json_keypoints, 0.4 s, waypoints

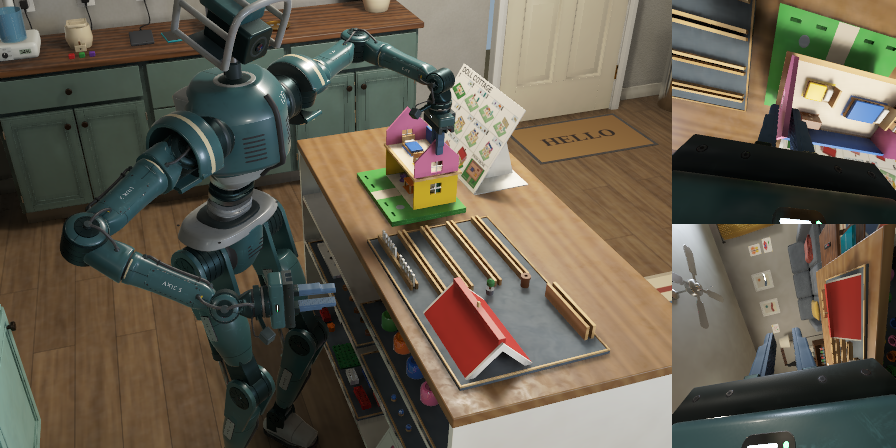R 489 -287 275, 74 68 -1, -1 0 -100, 24. L 319 514 210, 0 0 -100, -78 62 0, 16. Base. Camera 1191 -1265 1213, -48 69 -54, 83 56 -2
{"right": {"points": [400.7, -367.7, 275.7, 489.3, -286.6, 296.6, 488.9, -286.6, 252.8]}, "left": {"points": [318.3, 513.0, 330.3, 304.5, 524.8, 210.3, 332.6, 502.3, 210.2]}, "base": [0.0, 0.0, 0.000]}

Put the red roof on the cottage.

{"right": {"points": [400.7, -367.8, 275.7, 489.4, -286.7, 296.5, 488.9, -286.7, 252.8]}, "left": {"points": [318.7, 513.0, 427.7, 297.2, 531.1, 307.7, 341.0, 496.1, 307.7]}, "base": [0.1, 0.0, 0.000]}
